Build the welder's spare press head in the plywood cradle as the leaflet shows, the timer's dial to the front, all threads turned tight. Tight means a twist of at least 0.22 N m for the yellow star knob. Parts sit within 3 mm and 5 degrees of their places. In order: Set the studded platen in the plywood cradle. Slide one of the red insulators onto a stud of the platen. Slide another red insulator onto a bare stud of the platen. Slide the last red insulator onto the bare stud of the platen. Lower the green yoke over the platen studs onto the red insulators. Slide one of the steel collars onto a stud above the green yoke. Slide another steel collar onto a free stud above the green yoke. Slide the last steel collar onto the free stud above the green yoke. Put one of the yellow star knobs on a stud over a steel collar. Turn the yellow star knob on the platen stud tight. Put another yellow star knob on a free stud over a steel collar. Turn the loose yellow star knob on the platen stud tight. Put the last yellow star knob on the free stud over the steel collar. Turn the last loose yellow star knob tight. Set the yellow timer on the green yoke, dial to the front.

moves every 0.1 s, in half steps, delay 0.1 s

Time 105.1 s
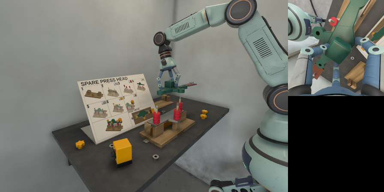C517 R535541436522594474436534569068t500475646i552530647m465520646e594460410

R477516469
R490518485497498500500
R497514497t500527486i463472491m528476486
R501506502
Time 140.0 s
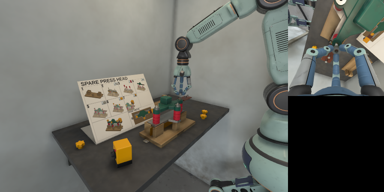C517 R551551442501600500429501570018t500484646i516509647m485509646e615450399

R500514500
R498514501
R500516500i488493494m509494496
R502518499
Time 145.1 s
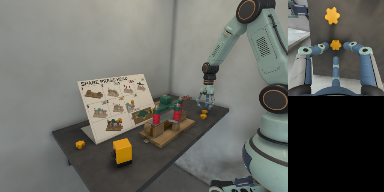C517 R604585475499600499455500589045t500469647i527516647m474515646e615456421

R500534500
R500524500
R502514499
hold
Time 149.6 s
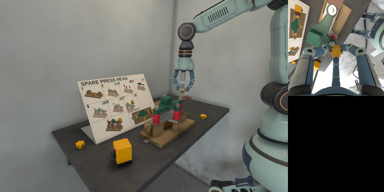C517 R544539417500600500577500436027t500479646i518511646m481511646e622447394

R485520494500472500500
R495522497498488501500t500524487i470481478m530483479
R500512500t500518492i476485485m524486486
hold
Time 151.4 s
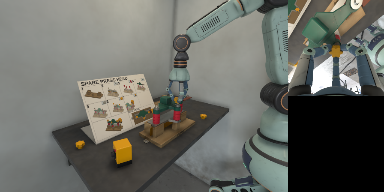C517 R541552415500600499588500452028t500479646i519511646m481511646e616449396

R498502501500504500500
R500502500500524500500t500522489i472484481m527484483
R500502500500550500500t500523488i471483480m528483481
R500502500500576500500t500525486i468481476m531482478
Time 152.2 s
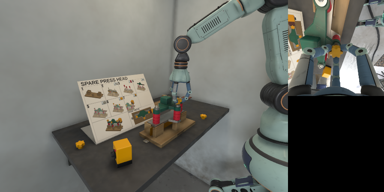C517 R541552415500600500525500403027t500479646i518511646m481511646e616449395

R502502496500602500500
R502502496500602500500
R502500496500602500500
R501500494500602500500
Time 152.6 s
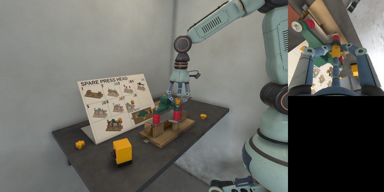C517 R541552415499600500451500413027t500479646i518510646m481511646e617449395

R501502494500602500500
R501502494500602500500
R499500496500602500500
R498500494500604500500
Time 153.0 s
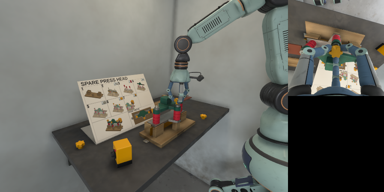C517 R541552414499600501405500470027t500479646i518511646m480511646e616449395

R498500494500604500500
R498500494500602500500
R498500494500600500500
R496500495501600502500
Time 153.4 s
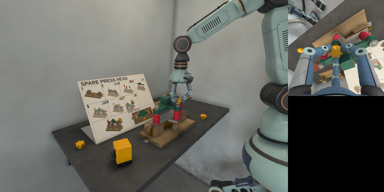C517 R541552414500600501411500545027t500479646i517511646m480511646e616449395

R496500495501602502500
R496500495501604502500
R495500497500602500500
R496500498500602500500
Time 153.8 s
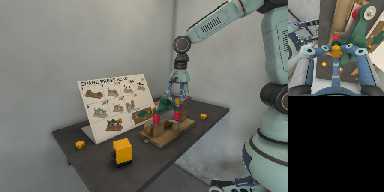C517 R541553414501600501467499594027t500480645i517512646m480511646e615449395

R496500498501600502500
R496500498501602502500
R496500498501600502500i469479476m533481476
R497500500501604502500
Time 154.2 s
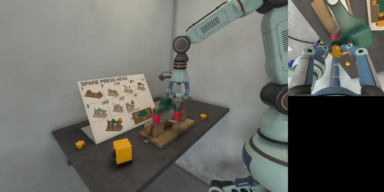C517 R541553415501600501540499592027t500480645i518512646m480512646e615449396

R497500500501604502500
R497500500500602500500
R497500500500598500500
R497500500501580502500
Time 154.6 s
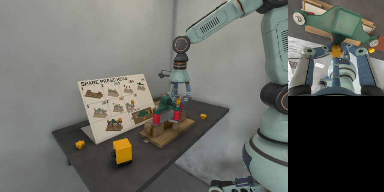C517 R541553415501600500592499539027t500480645i518511646m481512646e615449396

R497500500501560502500
R497500500500532500500
R497500500500512500500
hold
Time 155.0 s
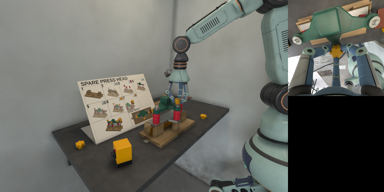C517 R541553415501600500600499503027t500480645i519511646m481512646e615449396

hold
Rt500519491i474485484m526484484
Rt500507497i490494496m510494496
Rt500499500i501500500m499500500
Rt500497500i502501500m497501500
Rt500495500i503502500m496502500
Rt500491500i507504499m493503500
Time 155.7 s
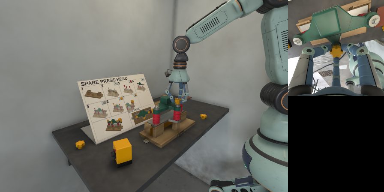C517 R541553415501600500600499502033t500477646i521513647m479514646e615449396

Rt500493501i508504500
Ri505502500m496501500
Ri501500500
Rt500499500
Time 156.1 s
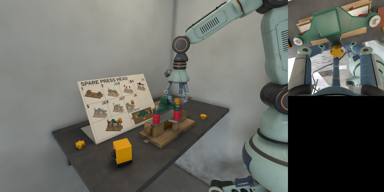C517 R541553415500600500600500502047t500469647i528516646m473516646e615449396

R500500500500496500500
R500500500500474500500
R500500500500448500500
R499500498500424500500
R499500498500406500500
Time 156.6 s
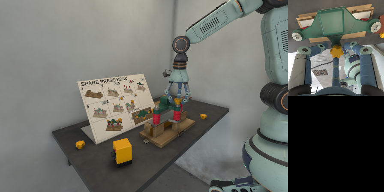C517 R540553415500600500596499529047t500469646i527516646m473516646e615449396

R499500498498400501500
R500500497497400500500
R500500497499400498500
R500500497500398500500
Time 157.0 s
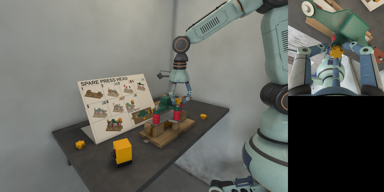C517 R540553414501600500551500586047t500469646i527516646m473516646e615449396

R500500497500398500500
R500500497500398500500
R500500497497398500500
R502500499497398500500
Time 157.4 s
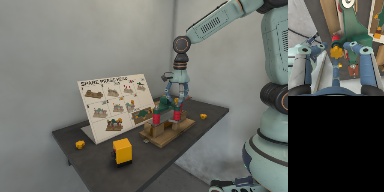C517 R540553414500600501477499597047t500469646i527516646m473516646e615449395

R503498500500398500500
R502498499500400500500
R502500499499398498500
R502502499499398498500
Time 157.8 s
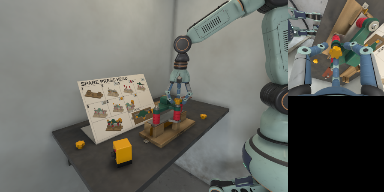C517 R541552413500600501416499554047t500469646i527516646m473516646e616449395

R503500500500400500500
R503500500500400500500
R501500502499398498500
R501500502499398498500
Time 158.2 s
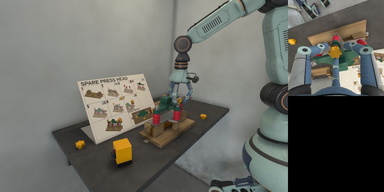C517 R541553413500600501402500482047t500469646i527516646m473516646e616449395

R501500502499398498500
R501500502500398500500
R501500502498398501500
R500500500499398498500
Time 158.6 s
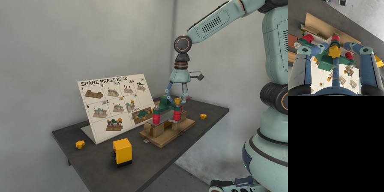C517 R541553414500600501441500419047t500469646i527516646m473516646e616449395

R498500501500398500500
R498500501500398500500
R500500503500400500500
R498500501500398500500
